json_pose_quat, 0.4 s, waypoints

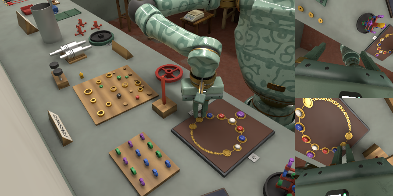R 444 -159 908, 1 0 -100, 57 -82 0, 13. L 457 242 1087, 0 0 -100, 0 -100 0, 110. Base. Camera 944 49 1450, -58 -47 -66, -57 82 -8
{"right": {"position": [0.444, -0.159, 0.908], "rotation": [0.002, 0.955, 0.296, 0.003], "gripper": 0.013}, "left": {"position": [0.457, 0.242, 1.087], "rotation": [0.000, 1.000, 0.000, -0.001], "gripper": 0.110}, "base": [0.000, 0.000, 0.000]}

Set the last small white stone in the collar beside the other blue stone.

{"right": {"position": [0.443, -0.158, 0.899], "rotation": [0.002, 0.955, 0.298, 0.003], "gripper": 0.008}, "base": [0.000, 0.000, 0.001]}
